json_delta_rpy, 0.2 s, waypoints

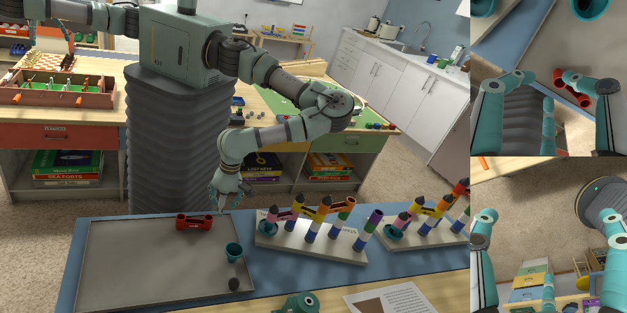R 165 -588 368, 0 0 -100, 0 100 0, 142, tips 0 -82 147, 71 41 147, -71 41 147. L 266 382 121, -2 1 -100, 94 35 -1, 44, tips 0 30 146, 26 -14 146, -26 -15 147. Base. Camera 906 669 777, -76 -33 -55, -50 85 17

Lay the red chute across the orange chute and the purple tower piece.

{"right": {"position": {"x": -0.5, "y": -0.3, "z": -0.3}}, "left": {"position": {"x": 16.3, "y": -30.4, "z": -22.3}, "rotation": {"roll": -0.5, "pitch": -0.3, "yaw": -4.4}, "thumb": {"thumb_x": 0.0, "thumb_y": -0.6, "thumb_z": 0.1}, "index": {"index_x": 0.3, "index_y": -0.1, "index_z": 0.1}, "middle": {"middle_x": -0.2, "middle_y": 0.0, "middle_z": 0.1}}, "base": {"forward": -0.1, "left": 0.1, "turn_left": 0.0}}
